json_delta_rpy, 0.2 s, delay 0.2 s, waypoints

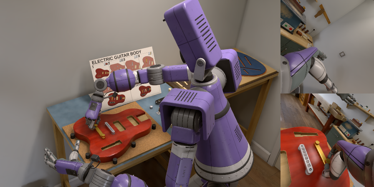R 548 54 67, 0 0 -100, -11 99 0, 10, tips 17 29 107, 17 65 108, 6 43 74, -10 40 66. L 431 432 309, 72 -70 0, -69 -71 12, 96, tips 15 12 123, 21 -106 124, 4 -106 125, -13 -107 122. Base. Camera -185 1080 1181, 35 -74 -58, -89 -46 5

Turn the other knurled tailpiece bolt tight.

{"right": {"position": {"x": 1.3, "y": -1.2, "z": 0.0}, "rotation": {"roll": -0.3, "pitch": -0.1, "yaw": 0.2}, "grip": 0.05, "thumb": {"thumb_x": 0.0, "thumb_y": 4.5, "thumb_z": -1.0}, "index": {"index_x": 0.0, "index_y": -4.5, "index_z": 0.0}, "middle": {"middle_x": -0.6, "middle_y": 0.2, "middle_z": -1.3}, "ring": {"ring_x": 0.0, "ring_y": 0.2, "ring_z": -0.7}}, "left": {"position": {"x": -0.7, "y": -1.0, "z": 0.3}, "rotation": {"roll": 0.4, "pitch": -0.2, "yaw": -0.9}}, "base": {"forward": -0.3, "left": -0.5, "turn_left": 0.0}}
